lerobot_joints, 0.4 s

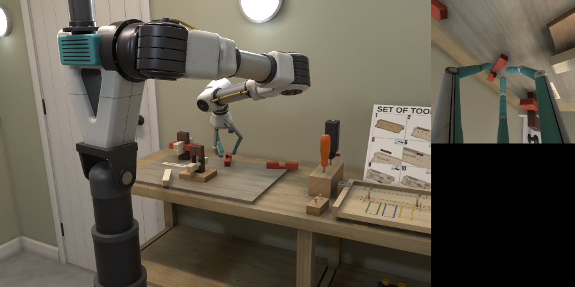R joints 79 20 -105 102 53 -61 -29, 619 95 69, 37 23 -90, -54 84 0, 33, tips 0 -37 199, 13 8 199, -13 7 199. Torso joints 496. Base. Camera -573 -801 505, 76 60 -26, 61 -79 -3
{"j1.pos": 79.5, "j2.pos": 20.3, "j3.pos": -104.5, "j4.pos": 101.8, "j5.pos": 52.6, "j6.pos": -60.6, "j7.pos": -28.9, "grip.pos": 19, "thumb_x.pos": 0.0, "thumb_y.pos": -37.3, "thumb_z.pos": 199.4, "index_x.pos": 13.4, "index_y.pos": 8.0, "index_z.pos": 199.3, "middle_x.pos": -13.4, "middle_y.pos": 7.5, "middle_z.pos": 199.4, "t1.pos": 496.0, "forward.pos": 0.0, "left.pos": 0.0, "turn_left.pos": 0.0}

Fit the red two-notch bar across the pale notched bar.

{"j1.pos": 76.1, "j2.pos": 19.8, "j3.pos": -106.0, "j4.pos": 99.1, "j5.pos": 48.8, "j6.pos": -57.7, "j7.pos": -28.2, "grip.pos": 19, "thumb_x.pos": 0.0, "thumb_y.pos": -36.9, "thumb_z.pos": 199.2, "index_x.pos": 13.5, "index_y.pos": 8.2, "index_z.pos": 199.2, "middle_x.pos": -13.2, "middle_y.pos": 7.5, "middle_z.pos": 199.3, "t1.pos": 495.7, "forward.pos": -0.1, "left.pos": 0.0, "turn_left.pos": 0.0}
